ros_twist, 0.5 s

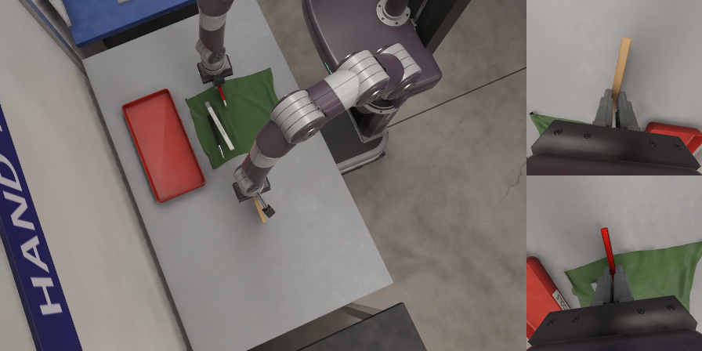R 429 -103 53, 1 0 -100, -100 5 -1, 8. L 460 271 73, -1 0 -100, 100 1 -1, 12. Base. Camera 514 528 1462, -7 -21 -98, -93 38 -1

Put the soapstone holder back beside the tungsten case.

right_twist: {linear: {x: 0.006, y: 0.194, z: -0.002}, angular: {x: 0.00, y: 0.01, z: 0.11}}
right_gripper: {position: 0.000}
left_twist: {linear: {x: 0.000, y: 0.001, z: 0.000}, angular: {x: 0.00, y: 0.00, z: 0.00}}
left_gripper: {position: 0.000}
cmd_vel: {linear: {x: 0.000, y: 0.000}, angular: {z: 0.000}}
